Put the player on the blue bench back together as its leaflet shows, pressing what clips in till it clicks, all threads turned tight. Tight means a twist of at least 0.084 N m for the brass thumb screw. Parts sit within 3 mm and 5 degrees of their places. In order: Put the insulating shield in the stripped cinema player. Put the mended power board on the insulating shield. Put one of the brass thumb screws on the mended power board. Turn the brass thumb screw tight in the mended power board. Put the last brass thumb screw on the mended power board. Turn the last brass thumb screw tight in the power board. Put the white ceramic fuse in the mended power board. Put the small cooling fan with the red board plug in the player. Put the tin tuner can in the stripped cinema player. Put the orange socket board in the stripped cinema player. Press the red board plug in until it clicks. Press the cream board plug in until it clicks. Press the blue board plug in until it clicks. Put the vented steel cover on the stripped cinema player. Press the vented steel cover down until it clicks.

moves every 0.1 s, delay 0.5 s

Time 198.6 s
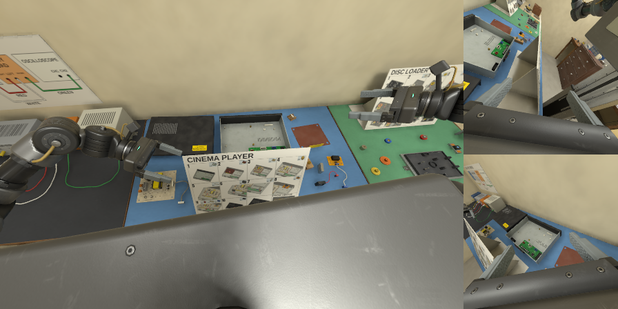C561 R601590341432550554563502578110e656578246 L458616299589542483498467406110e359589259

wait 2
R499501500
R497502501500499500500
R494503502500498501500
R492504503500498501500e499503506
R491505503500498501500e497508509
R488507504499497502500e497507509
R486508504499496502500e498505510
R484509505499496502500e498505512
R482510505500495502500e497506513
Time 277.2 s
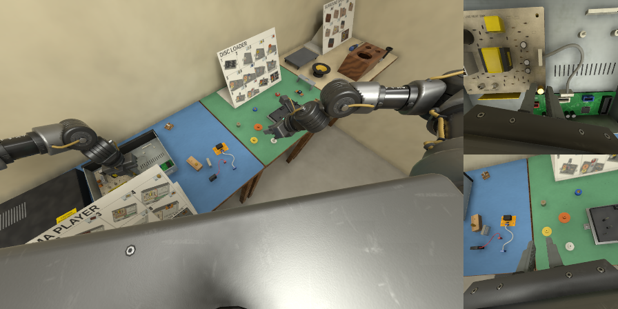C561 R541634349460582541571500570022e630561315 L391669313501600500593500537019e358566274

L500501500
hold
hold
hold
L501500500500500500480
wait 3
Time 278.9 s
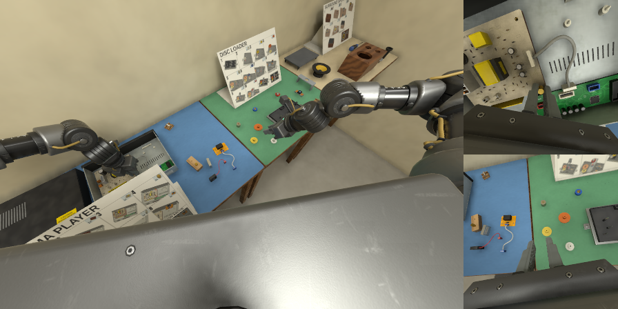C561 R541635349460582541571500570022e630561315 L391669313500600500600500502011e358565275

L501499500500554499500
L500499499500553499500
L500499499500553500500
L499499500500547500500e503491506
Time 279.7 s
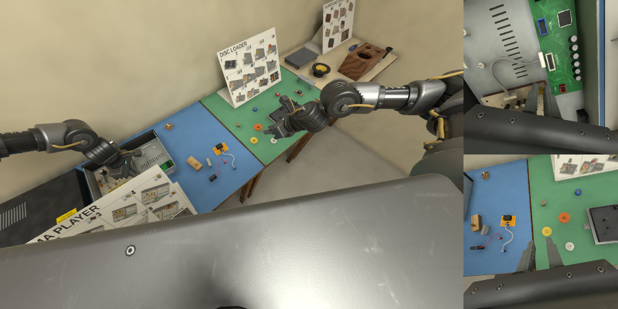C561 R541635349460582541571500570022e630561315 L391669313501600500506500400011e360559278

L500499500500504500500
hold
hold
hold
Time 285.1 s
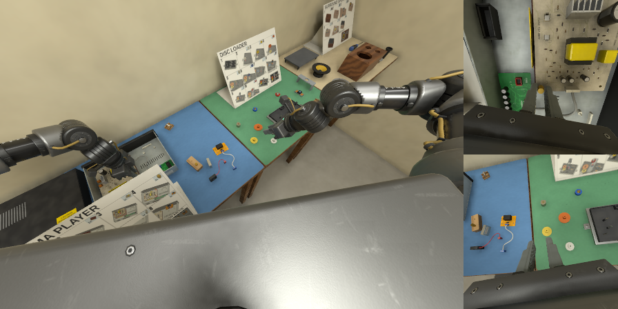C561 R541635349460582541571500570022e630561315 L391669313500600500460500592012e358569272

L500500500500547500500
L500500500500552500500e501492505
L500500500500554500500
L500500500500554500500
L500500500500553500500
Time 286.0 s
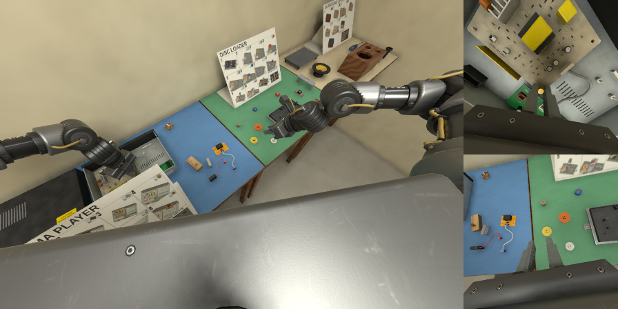C561 R541634349460582541571500570022e630561315 L391669313500600500553500585011e358566274

L500499500500530500500
L500499501501519500500
L500499500501512500500
L500500500500508500500
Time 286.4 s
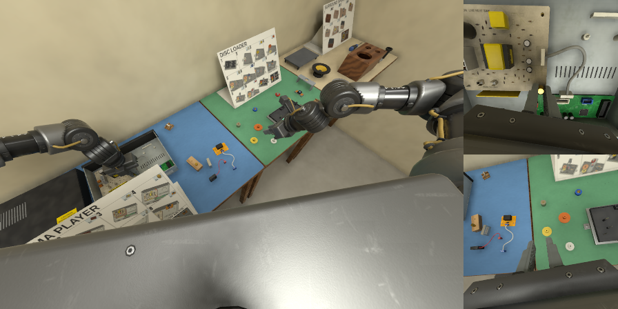C561 R541635349460582541571500570022e630561315 L391669313500600499594500534011e359564276

hold
hold
hold
hold
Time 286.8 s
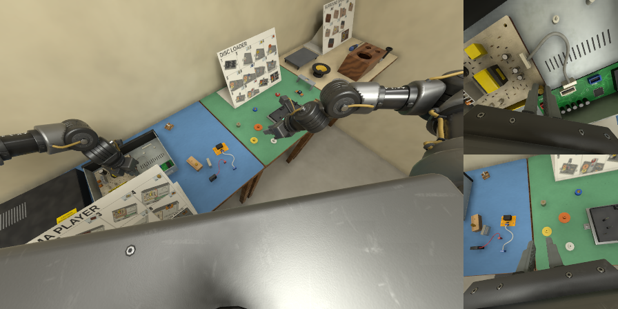C561 R541635349460582541571500570022e630561315 L391669313500600500600500493011e359562276

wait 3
L500501500500503500500
L500501500500506500500
L500501500500507500500e501495503
L500500500500506500500
L500500500500506500500
L500500500500505500500
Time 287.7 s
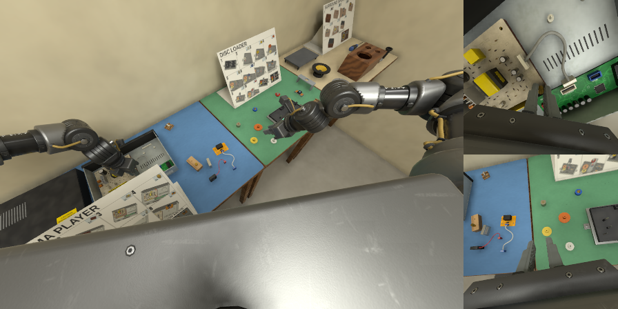C561 R541635349460582541571500570022e630561315 L391669313500600500599500488011e359562277

L500500500500505500500
L500500500500504500500
L500500500500504500500
hold
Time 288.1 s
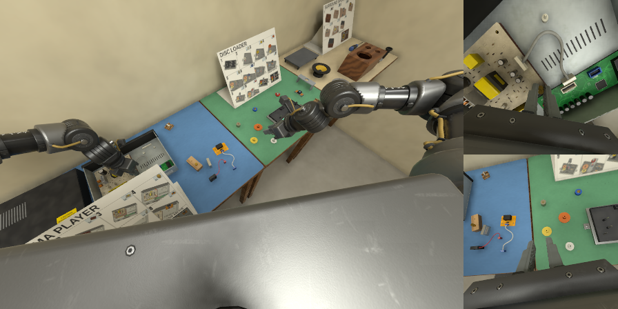C561 R541635349460582541571500570022e630561315 L391669313500600500598500480011e359561278

L500500500500502500500
hold
hold
L500500500500500500510
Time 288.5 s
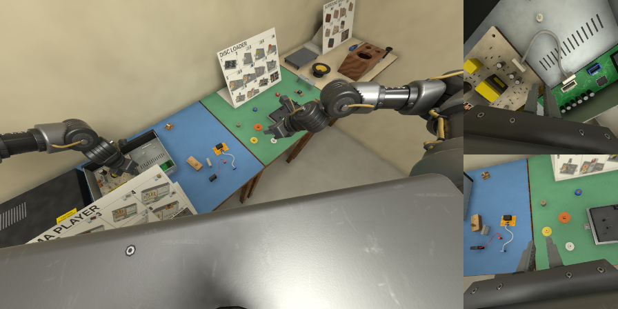C561 R541635349460582541571500570022e630561315 L391669313500600500597500474011e360561278

hold
hold
hold
L500499499500497500500
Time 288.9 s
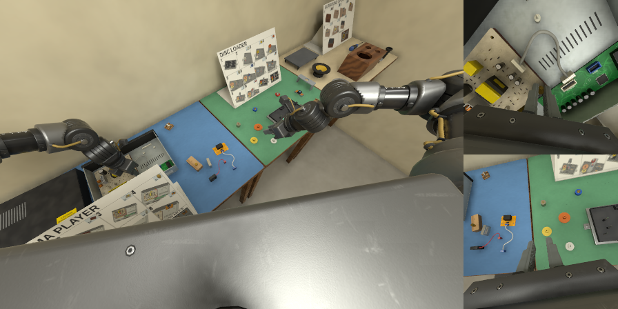C561 R541635349460582541571500570022e630561315 L391669313500600500596500472011e360561278

L500494499500479500500
L500487500500458500500
L500484500500448500500
L500484500500446500500
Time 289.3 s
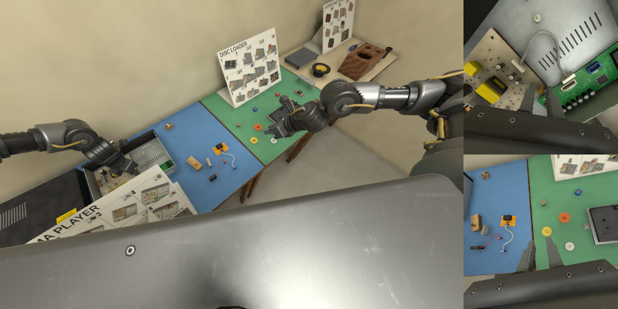C561 R541635349460582541571500570022e630561315 L391669313500600500596500472021e360561278

L500484500500445500500e496494495
L500483500500446500500
L500483500499446500500
L500485500499449500500
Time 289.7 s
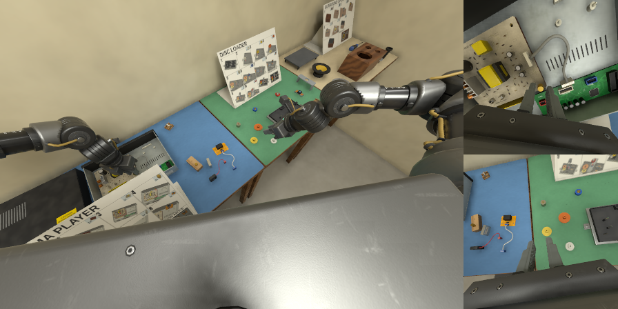C561 R541635349460582541571500570022e630561315 L391666313500600500599500511021e359560276

L500491500500468500500
L500497500500487500500
hold
L500500500
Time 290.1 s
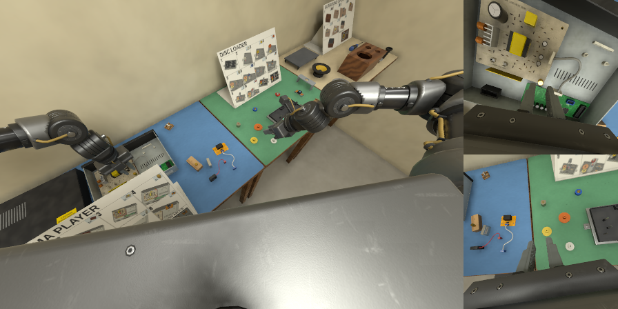C561 R541635349460582541571500570022e630561315 L391659313500600500563500578021e357559274

hold
L507500504500499500505
L519500512500498500500
L533500520500496500500
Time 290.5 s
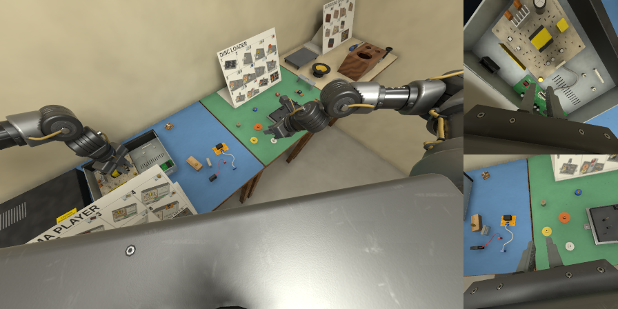C561 R541634349460582541571500570022e630561315 L391656313500600500528500596021e356558272

L543501524500495500500e527503537
L549501524500495500500
L551500521500494500500
L552501516500494500500
L553501512501494500500
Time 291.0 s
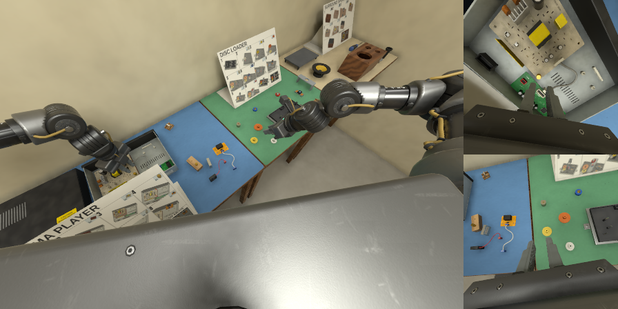C561 R541634350460582541571500570022e630561315 L394656315500600500527500596023e358559276

L554501508501494500500e538504530
L555500504500494500500e542495531
L555500500500494500500e543496528
L554500496500494500500e542503523
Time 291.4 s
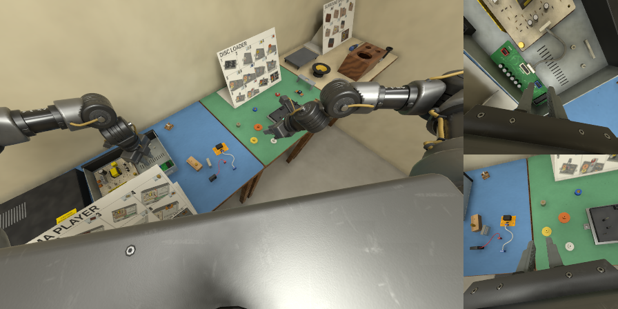C561 R541635349460582541571500570022e630561315 L416656325500600499518500598026e374562294

L550501492500494500500e541502520
L543501491500495500500e539494518
L529500493500497500500
L515500496
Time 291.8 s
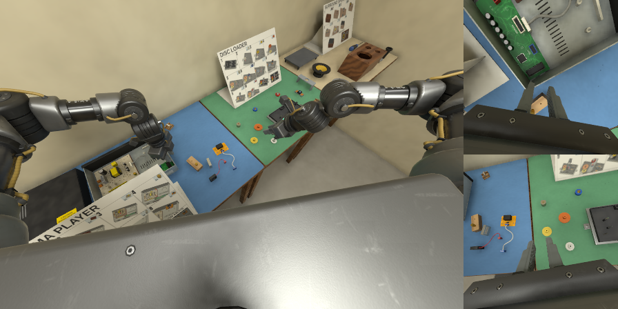C561 R541635349460582541571500570022e630561315 L436657328500600500511500599026e387562304

hold
hold
hold
L499511500
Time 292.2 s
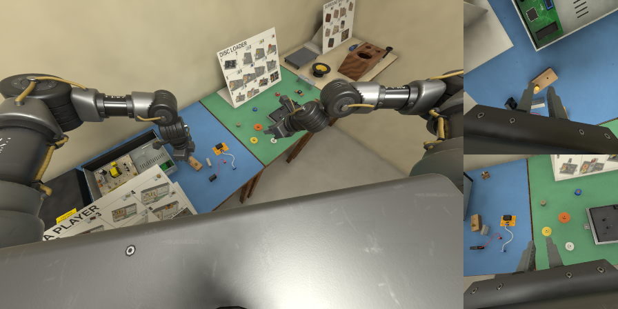C561 R541634349460582541571500570022e630561315 L457657326500600500502500600026e404561313

L499522500
L499526500
L499522500
L499518499
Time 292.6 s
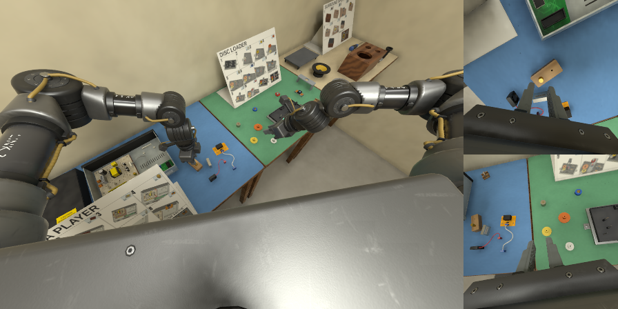C561 R541634349460582541571500570022e630561315 L460657325500600500501500600026e407561314

L500513500
L501507500500499499500
hold
L500500500500500500500
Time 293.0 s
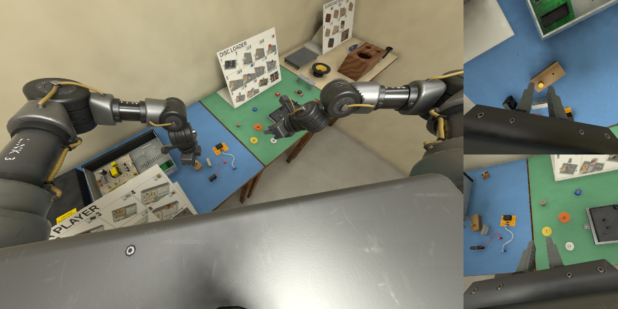C561 R541635349460582541571500570022e630561315 L460665325500600500501500600026e408568313

hold
hold
L500500500500500500474
hold
